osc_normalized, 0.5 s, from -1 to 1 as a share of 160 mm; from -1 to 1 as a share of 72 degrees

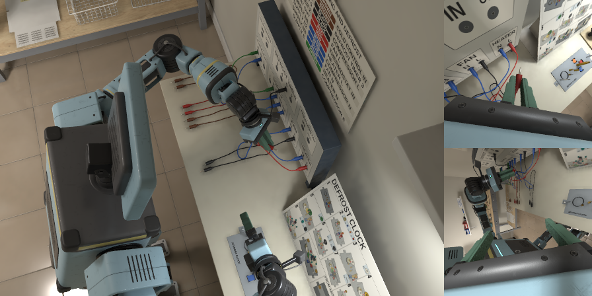R 407 -232 387, 2 84 -55, 23 -54 -81, 110. L 566 67 232, 34 -39 -86, -74 -67 1, 12. Base. Camera 257 -527 1623, 10 41 -91, 96 -29 -2

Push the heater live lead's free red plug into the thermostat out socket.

[0.000, 0.000, 0.000, 0.000, 0.000, 0.000, -1.00, 0.313, -0.169, 0.264, -0.002, -0.002, 0.522, 1.00, 0.000, 0.000, 0.000]
